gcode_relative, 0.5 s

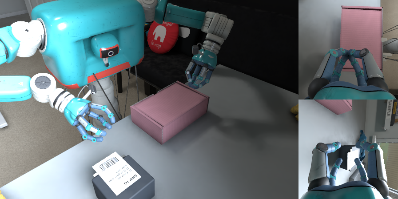R 460 -223 114, 76 43 -49, 65 -61 46, 52, tips 0 -32 123, 33 0 123, 0 33 123, -32 0 123. L 496 117 138, 5 -57 -82, -66 -63 41, 2, tips 0 8 121, 7 0 120, 0 -7 121, -6 0 121. Camera 926 -427 575, -63 50 -59, 64 77 -2

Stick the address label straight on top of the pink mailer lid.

T1 G91 G1 X8.3 Y-42.4 Z-13.8 A1.9 B-7.7 C1.9 S51.4
T2 G91 G1 X0.0 Y0.0 Z0.0 A0.0 B0.0 C0.0 S8.4
T2 M100 (thumb) 0.0 11.7 7.0
T2 M100 (index) 16.4 0.0 10.7
T2 M100 (middle) 0.0 -16.1 10.6
T2 M100 (ring) -17.3 0.0 10.6
